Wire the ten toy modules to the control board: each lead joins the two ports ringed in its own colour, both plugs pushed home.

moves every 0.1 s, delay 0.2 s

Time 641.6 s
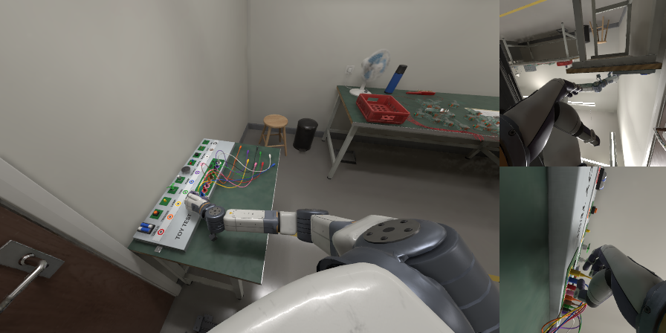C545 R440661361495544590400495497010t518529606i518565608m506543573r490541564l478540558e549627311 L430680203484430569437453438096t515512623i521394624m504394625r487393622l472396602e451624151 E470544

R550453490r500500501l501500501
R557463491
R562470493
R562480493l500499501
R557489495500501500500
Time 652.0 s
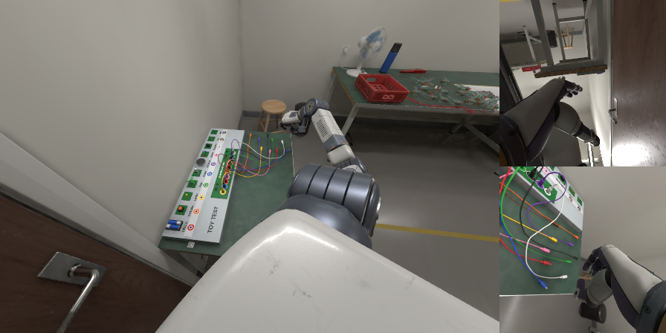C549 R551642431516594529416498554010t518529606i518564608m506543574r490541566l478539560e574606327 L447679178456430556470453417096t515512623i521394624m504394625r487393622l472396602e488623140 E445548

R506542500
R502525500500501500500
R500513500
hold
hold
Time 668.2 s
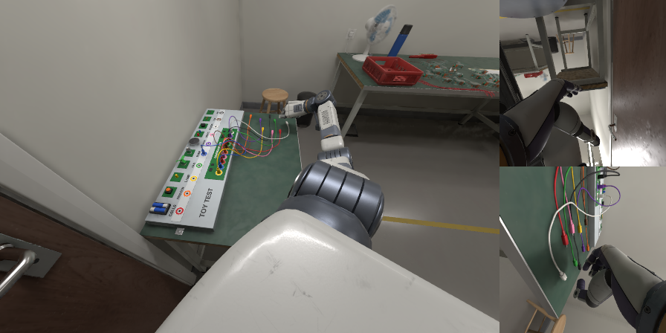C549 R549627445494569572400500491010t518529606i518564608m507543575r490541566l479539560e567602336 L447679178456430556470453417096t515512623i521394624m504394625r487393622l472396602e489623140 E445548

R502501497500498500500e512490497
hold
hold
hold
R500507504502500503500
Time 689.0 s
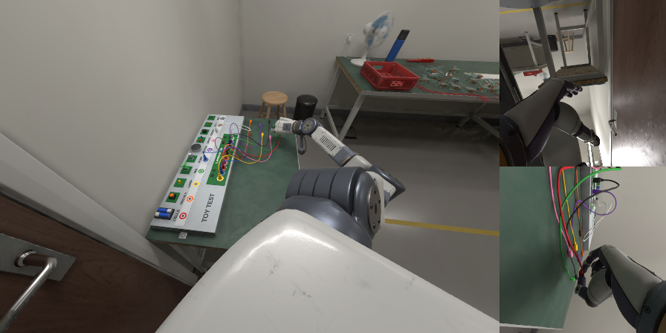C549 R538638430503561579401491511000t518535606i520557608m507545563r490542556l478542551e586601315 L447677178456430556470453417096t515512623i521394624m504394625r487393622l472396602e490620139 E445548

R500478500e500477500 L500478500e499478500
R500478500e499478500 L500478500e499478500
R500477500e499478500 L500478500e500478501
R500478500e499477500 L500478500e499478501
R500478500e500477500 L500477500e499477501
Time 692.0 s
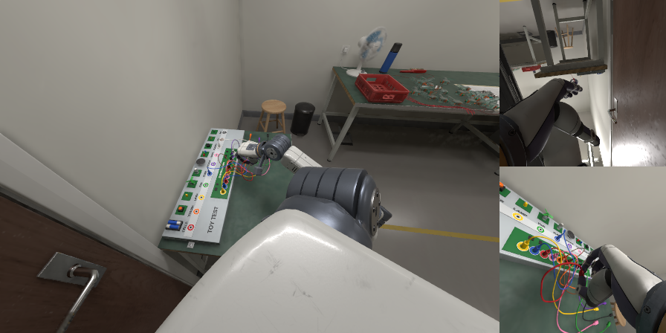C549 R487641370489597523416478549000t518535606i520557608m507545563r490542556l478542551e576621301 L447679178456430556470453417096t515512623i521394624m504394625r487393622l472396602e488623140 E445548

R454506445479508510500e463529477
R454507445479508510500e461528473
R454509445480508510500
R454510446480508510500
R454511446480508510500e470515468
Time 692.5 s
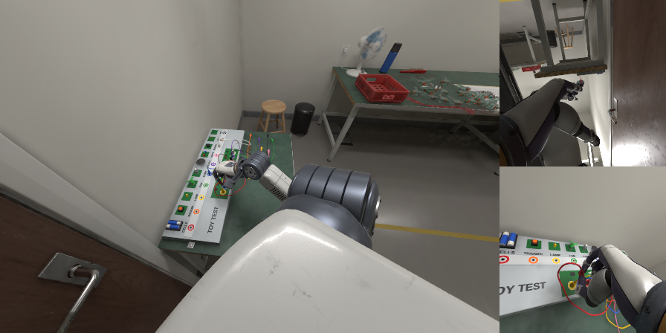C549 R466644346474597495426483565000t518535606i520557608m507545563r490542556l478542551e563632292 L447679178456430556470453417096t515512623i521394624m504394625r487393622l472396602e488623140 E445548

R455514447481507510500e485507482
R459518451483506509500e498501495
R465522457486505507500e502499501
R474523468491504505500e500500498
R484523480e501500498
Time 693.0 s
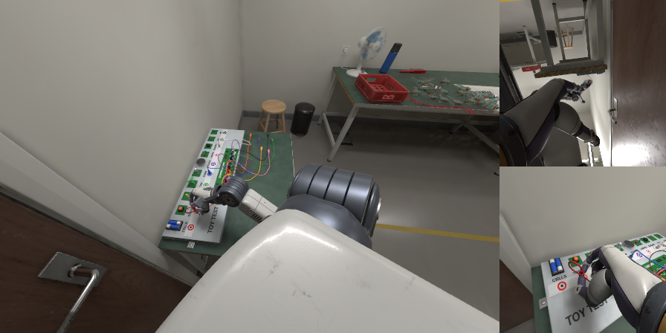C549 R442652318457585470437495578000t518535606i520557608m507545563r490542556l478542551e551638281 L447679178456430556470453417096t515512623i521394624m504394625r487393622l472396602e488623140 E445548

R492517490e501500499
R497510497499500500500e502499501
R500504499
R500502500500500500500
hold
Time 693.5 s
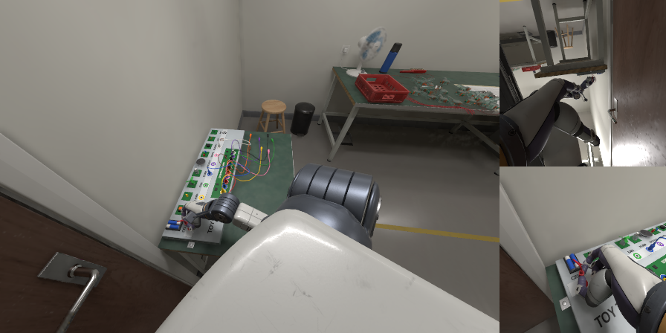C549 R437659312454583467439497579000t518535606i520557608m507545563r490542556l478542551e551638281 L447679178456430556470453417096t515512623i521394624m504394625r487393622l472396602e488623140 E445548

hold
hold
R501503502t502511494i501488493r500501500
R502506503t502517491i502483489l500500501
R502508502t502518490i502482488
R501508501t502518489
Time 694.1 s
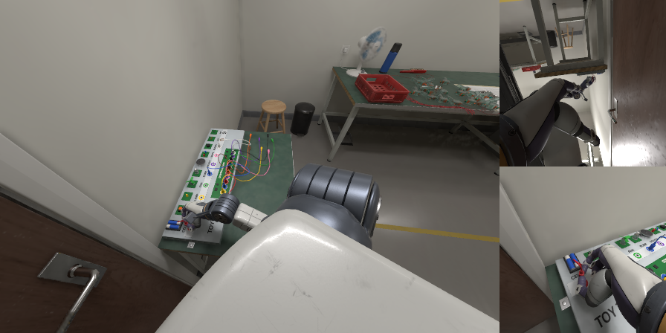C549 R438660312454583468439497579000t518535606i520557608m507545563r490543556l478542551e552638281 L447679178456430556470453417096t515512623i521394624m504394625r487393622l472396602e488623140 E445548

R500507500i503481487
R500507500l501500499
R500506500
R501505500
R501505500
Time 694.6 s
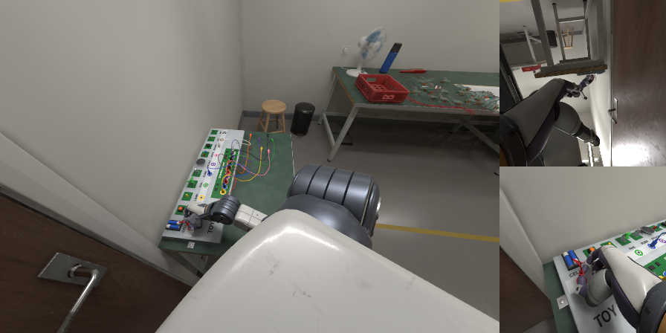C549 R438663313454583467438497579000t518535606i519557609m507545563r490543556l478542551e552638280 L447679178456430556470453417096t515512623i521394624m504394625r487393622l472396602e488623140 E445548

R501506501
hold
hold
hold
hold
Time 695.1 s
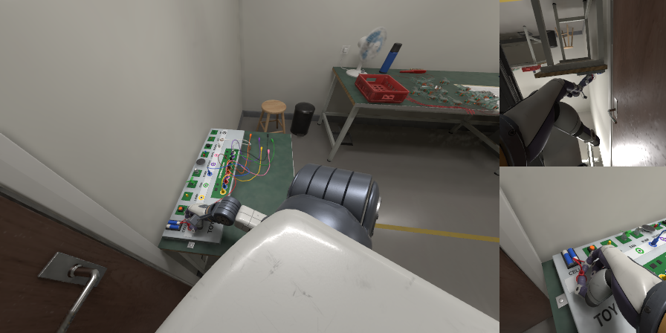C549 R438665313454583468439497579000t519535606i519556609m507545563r490543556l478542551e553638280 L447679178456430556470453417096t515512623i521394624m504394625r487393622l472396602e488623141 E445548

hold
hold
R500503500t502521486i504479484
R500505499t502523484i504478482
R500507499i505477482
R501509499
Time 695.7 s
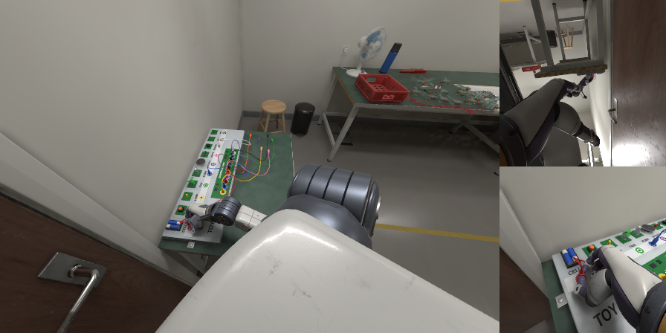C549 R438665313454583468439497579000t519535606i519557609m507545563r490543556l478542551e553638280 L447679178456430556470453417096t515512623i521394624m504394625r487393622l472396602e488623140 E445548

R501510499
R501512499
R501511498
R501513498
R501515498
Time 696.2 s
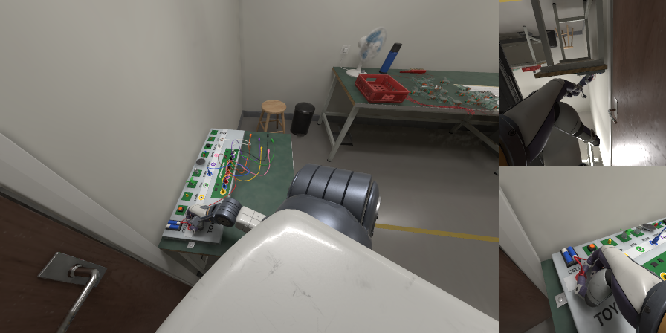C549 R438666313453582468439496579000t519535606i519557608m507545563r490543556l478542551e553638280 L447679178456430556470453417096t515512623i521394624m504394625r487393622l472396602e488623141 E445548

R501517498
hold
hold
hold
R501508499
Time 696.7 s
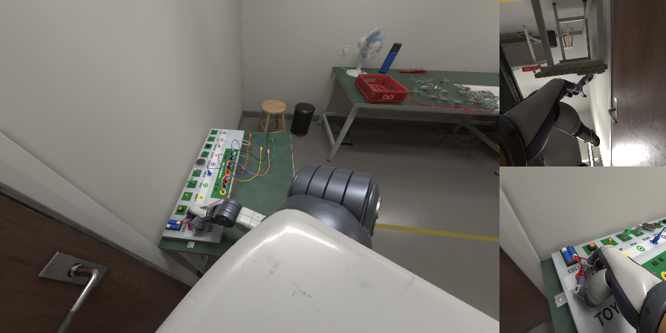C549 R438667314453582468439495579001t520535605i519557608m507545563r490543556l478542551e553637280 L447679178456430556470453417096t515512623i521394624m504394625r487393622l472396602e488623141 E445548

R500503499
R500500499
R500498499
R500497499
hold
R499498500
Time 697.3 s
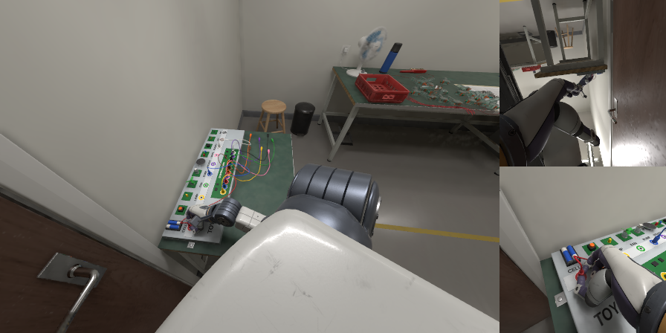C549 R439667313454583468439497579000t519535606i518556609m507545563r490543556l478542551e553638280 L447679178456430556470453417096t515512623i521394624m504394625r487393622l472396602e488623140 E445548

hold
hold
Rt501513493i503487492
R500500500t500500499i500499500
Rt500498500i500502500
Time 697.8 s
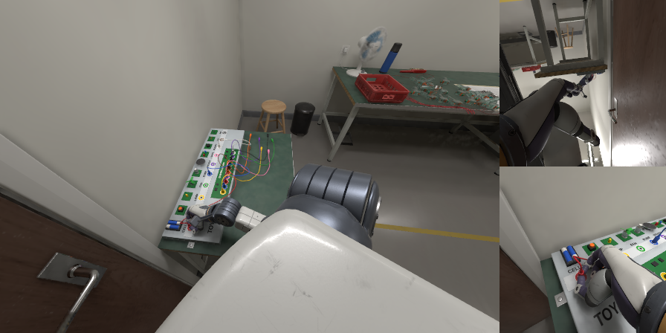C549 R438667313454583467439497579000t519535607i518556609m507545563r490543556l478542551e553638280 L447679178456430556470453417096t515512623i521394624m504394625r487393622l472396602e488623140 E445548

R500501500t500495501i499505500
Rt500492500i499509499m500499503r500499502l500499501
R500500500t499494500m500500506r500500504l500498505
R501497501t499499499i500504499m500500506r500499504l500499504
R504492503i500500499m500500506r500499503l501498504
R510481511t499502500m500499505r500497504l501499504
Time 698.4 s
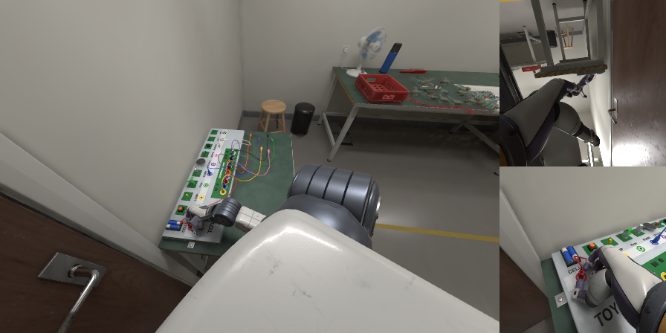C549 R438667313454583467439497579013t519527607i517565608m507544567r490543559l478540554e553638280 L447679178456430556470453417096t515512623i521394624m504394625r487393622l472396602e488623140 E445548

R517470521501499499500r500498504l500499504
R525462533504497498500m500500502
R531461543507495496500r500500502
R535463549510492495500
R535467552511491494500r500500501
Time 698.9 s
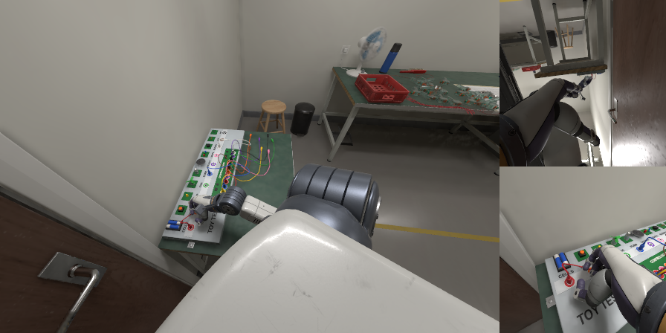C549 R445657320456584469437496578010t518529607i517565608m507543573r490540564l478539559e558635288 L447679178456430556470453417096t515512623i521394624m504394625r487393622l472396602e488623140 E445548

R535471554512490494500
R536475555513490494500
R537478556513490493500
R537480556514490493500
R536481556514490493500e520462522
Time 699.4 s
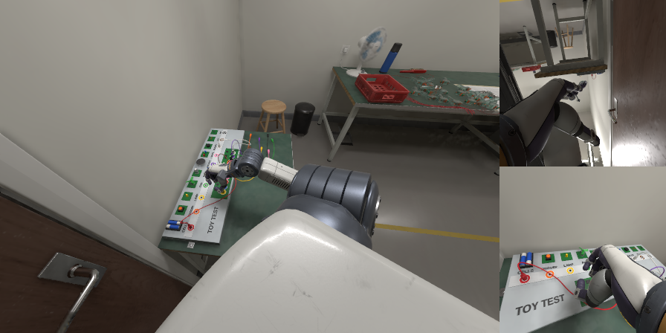C549 R464640348469593481425488565010t517529607i517565608m507544574r490540566l478539559e575613316 L447679178456430556470453417096t515512623i521394624m504394625r487393622l472396602e488623140 E445548

R537483556514490493500e515468516
R537485557513490493500
R537487558514490493500
R537488558514489493500
R538489558514489493500
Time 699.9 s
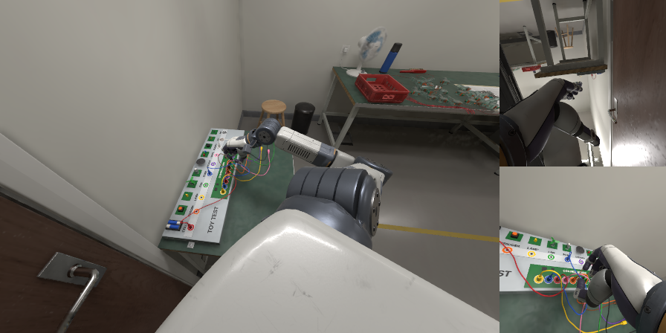C549 R483632376482598499414485548010t517529607i517565608m507544574r490540566l478539559e583598325 L447679178456430556470453417096t515512623i521394624m504394625r487393622l472396602e488623140 E445548

R538490557514489493500
R538492557515490493500
R537493558515490493500
R538493559515489493500
R538494559515489492500e490484519
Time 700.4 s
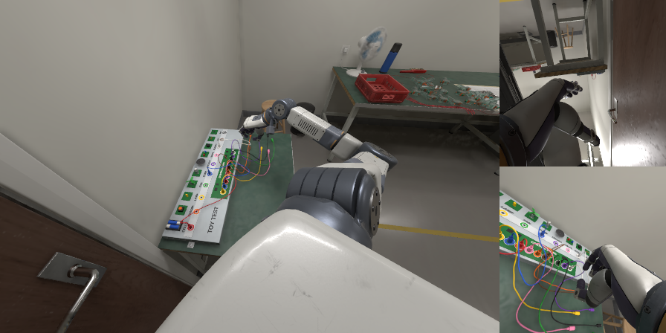C549 R502627405492598520405486529010t517529607i517565608m507544574r490540566l478539559e581592330 L447679178456430556470453417096t515512623i521394624m504394625r487393622l472396602e488623140 E445548

R538496558515489492500e488482521
R537497558515489492500
R537499556514490493500
R532500548512492494500
R526503540510493495500e478485520
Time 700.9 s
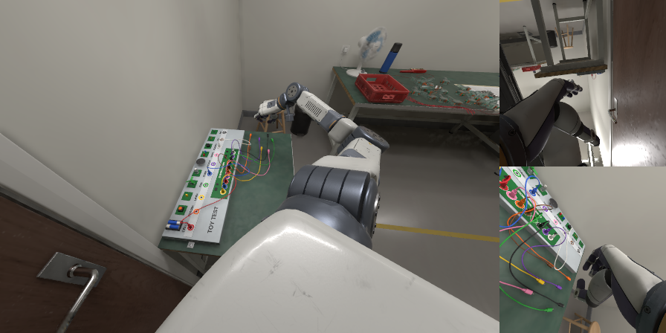C549 R520624434498591541401494508010t517529607i517565608m507544574r490540566l478539559e574583341 L447679178456430556470453417096t515512623i521394624m504394625r487393622l472396602e488623140 E445548

R522504533508495496500e477487519
R519507527505497497500e473496517
R513510519e473503514
R505509511
R501505505
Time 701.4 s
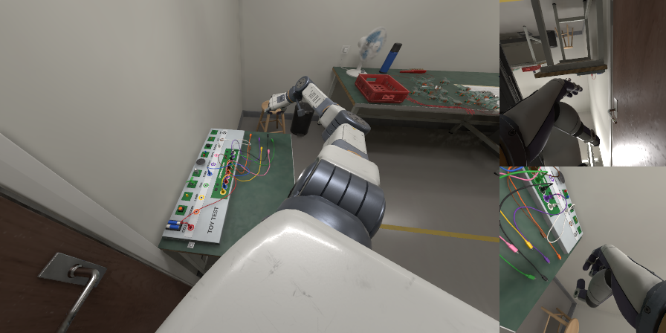C549 R532626451499585552400500498010t517529607i517565608m507544574r490540566l478539559e562580350 L447679178456430556470453417096t515512623i521394624m504394625r487393622l472396602e488623140 E445548

hold
hold
hold
R500500500
hold
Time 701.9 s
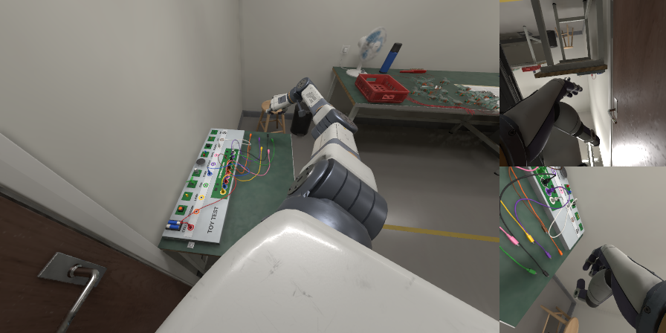C549 R533628453499585553400500498010t517529607i517565608m507544574r490540566l478539559e560581351 L447679178456430556470453417096t515512623i521394624m504394625r487393622l472396602e488623140 E445548

hold
hold
R500503500 L500503500
R500508500e501508500 L500508500e500508500
R500516500e501516500 L500515500e501516499
R500523500e501523500 L500522500e501523499
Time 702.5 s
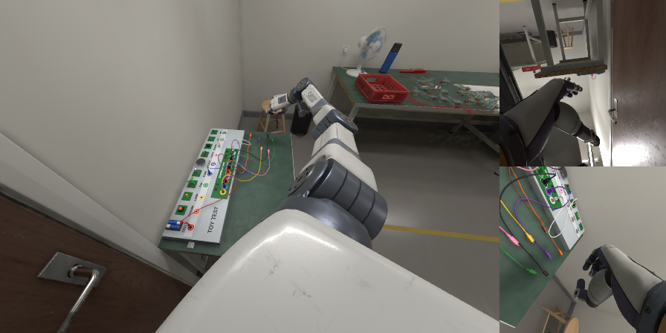C549 R533629453499585553400500499010t517529607i517565608m507544574r490540566l478539559e560581351 L447679178456430556470453417096t515512623i521394624m504394625r487393622l472396602e488624141 E445548

R500528500e499526500 L500528500e497527502
R500530500e498527500 L500530500e495529503
R500527500e499526500 L500527500e497527502
R500523501e500524500 L500524500e500524500
R500524500e500524500 L500524500e500524500
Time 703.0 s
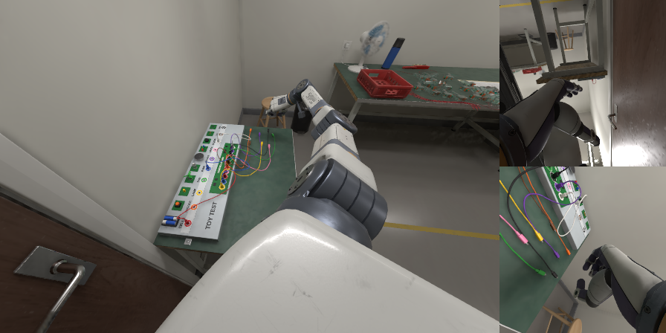C549 R533630453499585553400500498010t517529607i517565608m507544574r490540566l478539559e560581351 L447680178456430556470453417096t515512623i521394624m504394625r487393622l472396602e487624141 E445548

R500524500e500524500 L500524500e500524500
R500523500e501523500 L500523500e500523499
R500524500e500524500 L500524500e500524500
R500523500e500524500 L500524500e500523500
R500524500e500524500 L500524500e500524500
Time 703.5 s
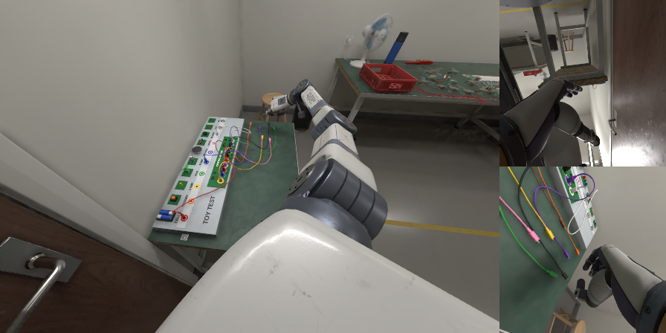C549 R533630453499585553400500498010t517529607i517565608m507544574r490540566l478539559e560581351 L447680178456430556470453417096t515512623i521394624m504394625r487393622l472396602e487624141 E445548

R500521500e501523500 L500522500e502522499
R500517500e503521500 L500517500e506518496
R500511500e503514500 L500511500e506512496
Re501506500
R500501500 L500501500
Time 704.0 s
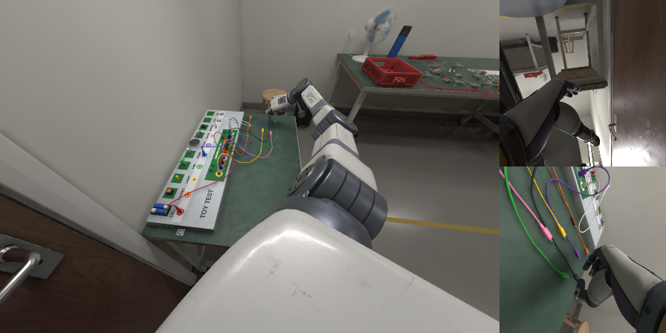C549 R533628453499585553400500499010t517529607i517565608m507544574r490540566l478539559e560580351 L447679178456430556470453417096t515512623i521394624m504394625r487393622l472396602e488623140 E445548

hold
hold
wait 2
R499501500501499500500
R496501499502498501500
R492502497503495501500e500508497
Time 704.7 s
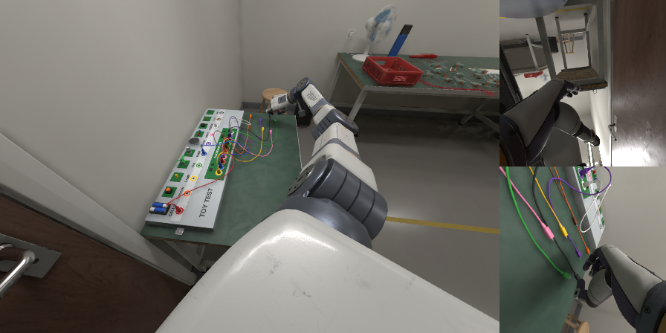C549 R533628453499585553400500498010t517529607i517565608m507544574r490540566l478539559e560581351 L447679178456430556470453417096t515512623i521394624m504394625r487393622l472396602e488623140 E445548

R490502495505493502500e501514495
R490503494507492502500e502518492
R494502494508493502500e504520490
R499501494509494501500e505521489
R505500494509494501500e505520488
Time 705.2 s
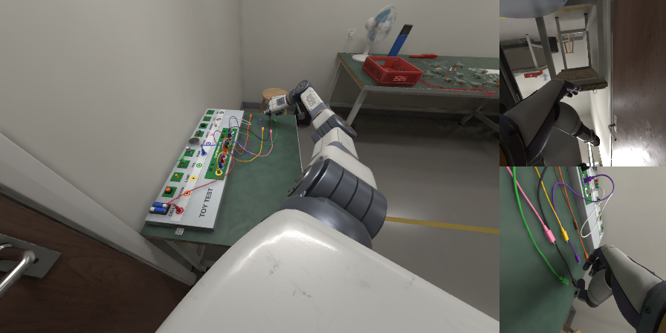C549 R529629451492580559401498489010t517529607i517565608m507544574r490540566l478539559e561587348 L447679178456430556470453417096t515512623i521394624m504394625r487393622l472396602e488623140 E445548

R510499494509495501500e506518487
R512498495508497501500e506515489
R511498497506499500500e505511491
R507499498504500499500e503507495
hold
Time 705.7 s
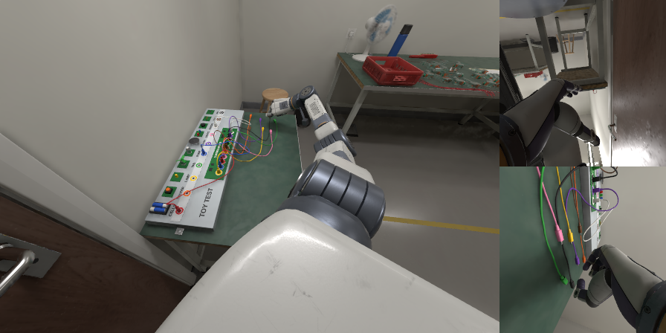C549 R532628449486571569402499481010t517529607i517565608m507544574r490540566l478539559e564595343 L447679178456430556470453417096t515512623i521394624m504394625r487393622l472396602e488623140 E445548

hold
R500500500
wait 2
R500505503501500502500
R499512507503500505500
R499523511505500507500
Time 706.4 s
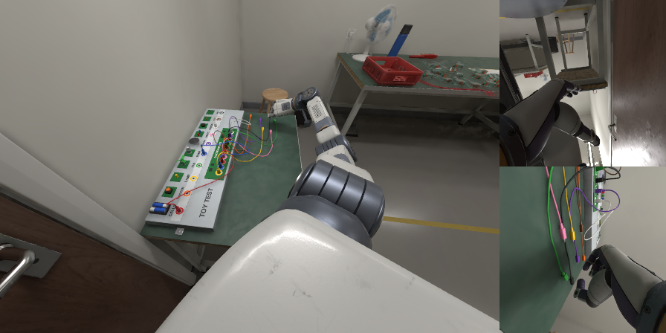C549 R533627449487569571402500481010t517529607i517565608m507544574r490540566l478539559e564596342 L447679178456430556470453417096t515512623i521394624m504394625r487393622l472396602e488623140 E445548

R498531514507500508500
R498530511505500507500
R498520506
R500508502
hold
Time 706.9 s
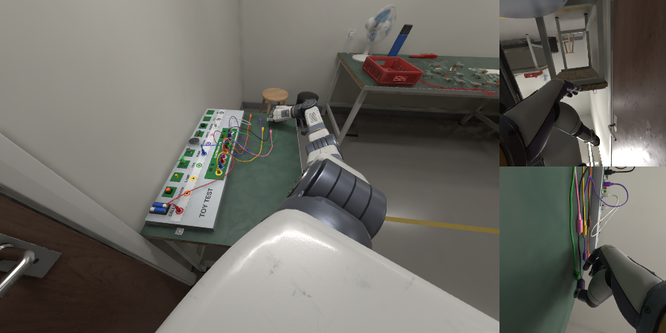C549 R533638454480562576402491481010t517529607i517565608m507544574r490540566l478539559e555597346 L447679178456430556470453417096t515512623i521394624m504394625r487393622l472396602e488623140 E445548

hold
Rt502500500i500499500
R500502500500500500500t502504500i501495500
hold
Ri500495500
Rt501503500i500495500
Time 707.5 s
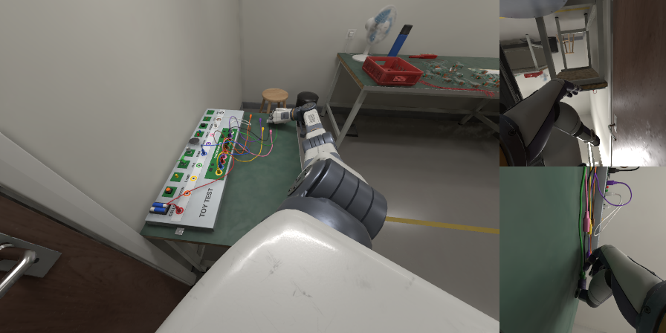C549 R533639454479561576402491481008t516531606i518563608m507544574r490540566l478539559e554597347 L447679178456430556470453417096t515512623i521394624m504394625r487393622l472396602e488623140 E445548

Ri500495500
Rt501498500i500495500
Rt501501500i500498499
Rt502505498i501494497m500500498r500501498l501501498
Rt502510496i502492495m500500497r500500497
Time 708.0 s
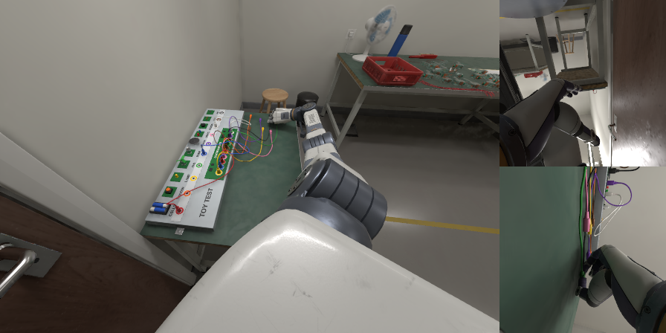C549 R532639454479561576402491481002t516533606i518556608m507544574r490540566l478539559e554597347 L447679178456430556470453417096t515512623i521394624m504394625r487393622l472396602e488623140 E445548

Rt502510496i502491495m500500497r500500497l501501497
Rm500500497r500500497
Ri501490495m500500497r500500497l500500498
Rm500500497r500500497l500500498
Rm500500497r500500497l500500498
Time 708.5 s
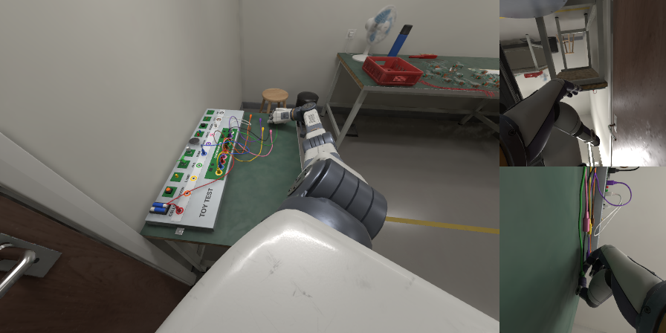C549 R533639455479561576402491481000t517535606i519556608m507544570r490540562l479540556e554597347 L447679178456430556470453417096t515512623i521394624m504394625r487393622l472396602e488623140 E445548

hold
R500501500t502510495m500500497r500501498l500501498 L500499500
R500498500e501497499 L500496500e500496500
R500491500e501490499 L500489500e500489500
R500482500t502509496i502491495m500501498r499501499l500501499e500482500 L500482500e500482501
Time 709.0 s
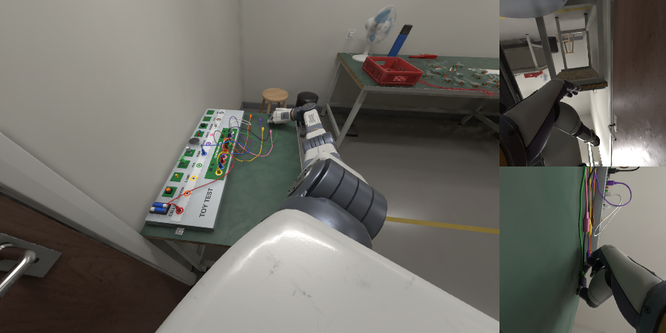C549 R533639454479561576402491481001t516534606i518556608m507544565r490541558l479541553e554597347 L447679178456430556470453417096t515512623i521394624m504394625r487393622l472396602e488623140 E445548

R500474500t501506498i501494497e501478499 L500476500e502476499
R500470500t501505498r500501499e503478498 L500471500e505472497
R500473500r500501499e503478498 L500472500e504473497
R500475500m500500501e501477499 L500475500e502476499
R500478500e500477500 L500478500e499478501
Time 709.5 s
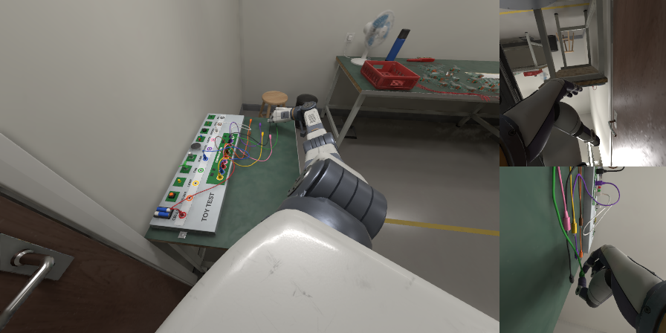C549 R532638454479561576402491481001t517534607i518556609m507545563r490542556l478542551e555597346 L447677178456430556470453417096t515512623i521394624m504394625r487393622l472396602e490621139 E445548

R500477500e500477500 L500478500e499478501
R500477500e500477500 L500478500e499477501
R500478500e500477500 L500478500e499478501
R500478500e500477500 L500477500e500477500
R500478500e500477500 L500477500e500477500
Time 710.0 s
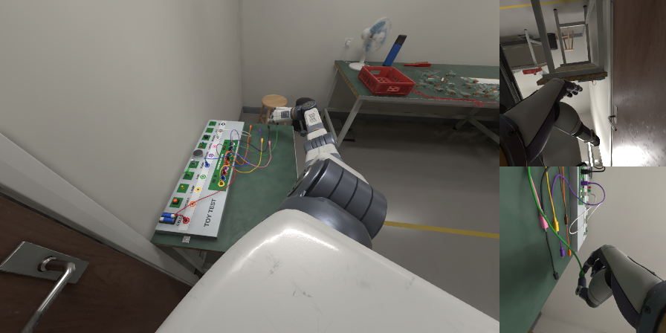C549 R532638454479561576402491481001t517534607i518556609m507545564r490542556l478542551e555598346 L447677178456430556470453417096t515512623i521394624m504394625r487393622l472396602e490623139 E445548

R500477500e500477500 L500478500e499478500
R500478500e499478500 L500479500e499479501
R500482500e498478501 L500482500e497481502
R500488500e497481501 L500487500e494486504
hold
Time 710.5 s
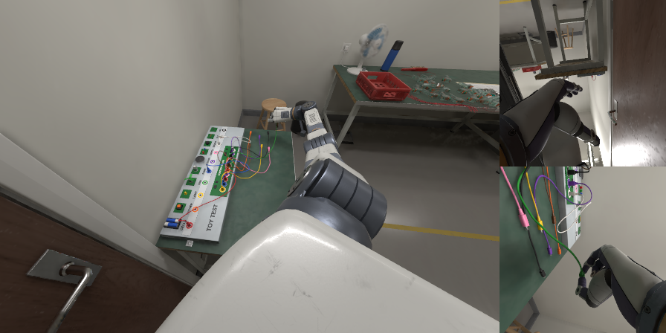C549 R532638454479561576402491481001t517534607i518556609m507545564r490542556l478542551e555597346 L447677178456430556470453417096t515512623i521394624m504394625r487393622l472396602e490622140 E445548

R500499500
hold
hold
hold
R498498498
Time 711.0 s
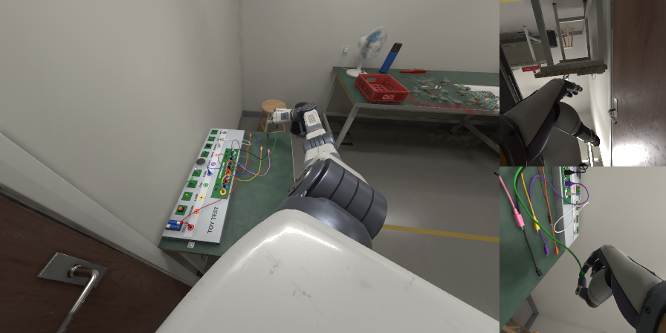C549 R532640454479561576402491481001t517534607i518556609m507545564r490542556l478542551e554597347 L447679178456430556470453417096t515512623i521394624m504394625r487393622l472396602e488623140 E445548

R494497495
R484497485495503501500
R475497474490506503500
R463497462484509505500
R455498453479512507500r500501500
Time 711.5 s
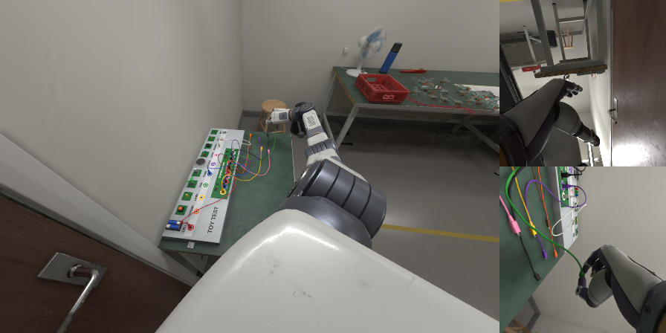C549 R527639449481566573402488485001t517534607i518556609m507545564r490542556l478542551e559604340 L447679178456430556470453417096t515512623i521394624m504394625r487393622l472396602e488623140 E445548

R448500449476514509500t501506497i501493496
R446501447474515510500t502507497m500500499
R447502448474515510500t502508496i502492495
R447502448473515509500t502509496i502491495
R448504448474515509500t501510495i502490494
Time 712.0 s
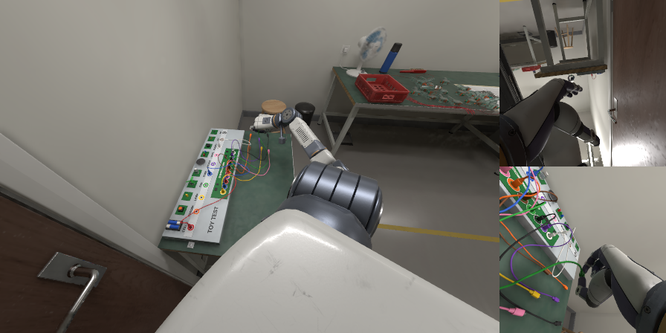C549 R506640427485585551404476511001t517534607i518556608m507545563r490543556l478542551e566611329 L447679178456430556470453417096t515512623i521394624m504394625r487393622l472396602e488623140 E445548

R448504448474515509500
R449506448474515509500
R449506449474514509500
R449508449474514509500
R449510449474515509500
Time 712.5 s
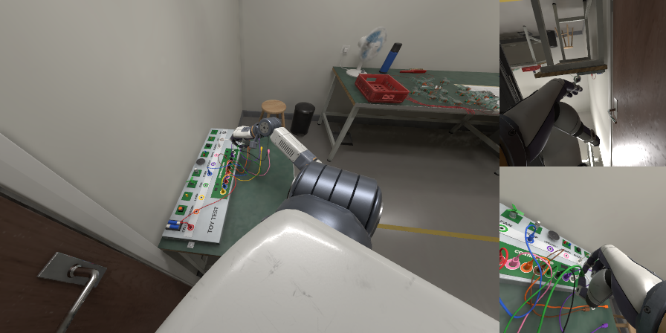C549 R478643398479597512416475548001t517534607i518556608m507545563r490543556l478542551e562619322 L447679178456430556470453417096t515512623i521394624m504394625r487393622l472396602e488623140 E445548

R450512449474515509500
R450514449474514509500
R454518453476513508500t501509496i502491495e465526473
R459522457480511506500t501508496i501492496e467523471
R469525468487508504500t501505498i501495497
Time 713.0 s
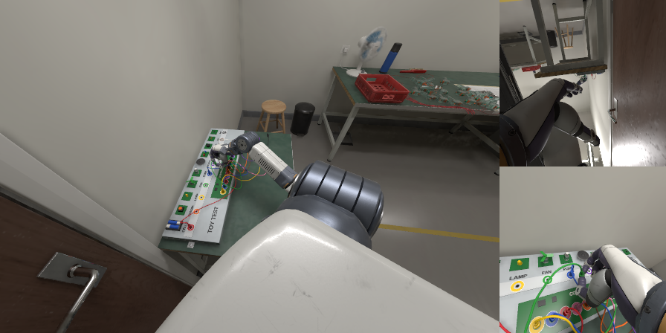C549 R454649373463590478433490573001t517534607i519556608m507545563r490543556l478542551e547631313 L447679178456430556470453417096t515512623i521394624m504394625r487393622l472396602e488623140 E445548

R480525479493504502500
R490520490
R496513496m500500501
R499506499
R500502500
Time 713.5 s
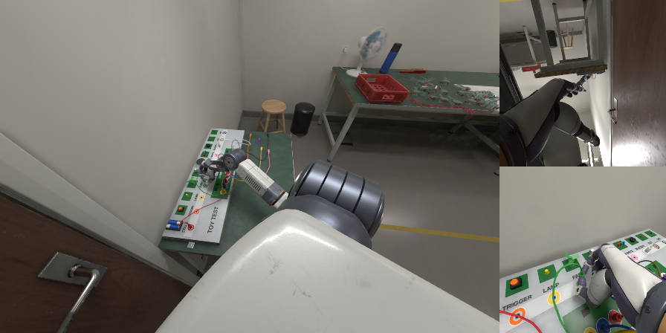C549 R444659363458586470439497579001t517534607i519556608m507545563r490543556l478542551e540636305 L447679178456430556470453417096t515512623i521394624m504394625r487393622l472396602e488623140 E445548

hold
hold
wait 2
R500505500
R501510501t501507497i501492496
R500512500t502509496i502491495
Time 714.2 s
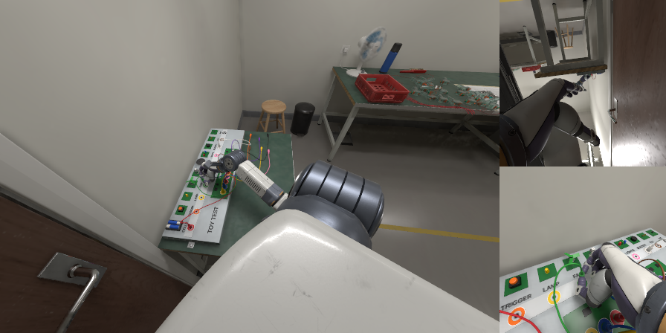C549 R444660363458586470439497579001t517534607i519556608m507545564r490543556l478542551e540636305 L447679178456430556470453417096t515512623i521394624m504394625r487393622l472396602e488623140 E445548

R500509501
R500506500t501510495m500500499
R502505501i500491494
R502505501
R502507501t502512494i502489493
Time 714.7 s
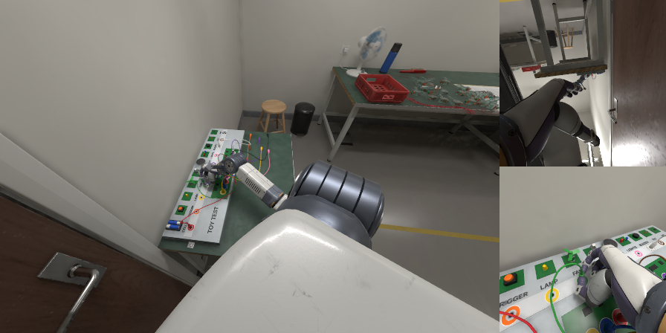C549 R444664363458586470439497579001t517534607i520556609m507545563r490543556l478542551e540637304 L447679178456430556470453417096t515512623i521394624m504394625r487393622l472396602e488623140 E445548

Rt502513493i503487492 L500500501
Rt502515491i503486491
Rt502517490i504484490
Rt502519489i504483488
Ri504482488
hold
